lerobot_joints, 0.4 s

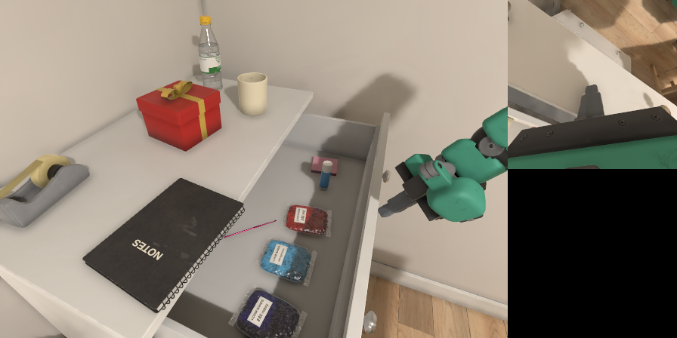R joints 46 11 22 31 -38 3 -84, 426 -355 121, 50 0 -86, -62 69 -36, 0. Torso joints 341. Camera 504 104 536, 33 -71 -62, -91 -41 -2
{"j1.pos": 46.1, "j2.pos": 11.2, "j3.pos": 21.6, "j4.pos": 30.6, "j5.pos": -38.3, "j6.pos": 2.9, "j7.pos": -84.5, "grip.pos": 0, "t1.pos": 341.3}

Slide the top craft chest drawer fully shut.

{"j1.pos": 39.3, "j2.pos": 11.8, "j3.pos": 22.4, "j4.pos": 28.9, "j5.pos": -36.7, "j6.pos": 3.6, "j7.pos": -82.9, "grip.pos": 0, "t1.pos": 341.3}
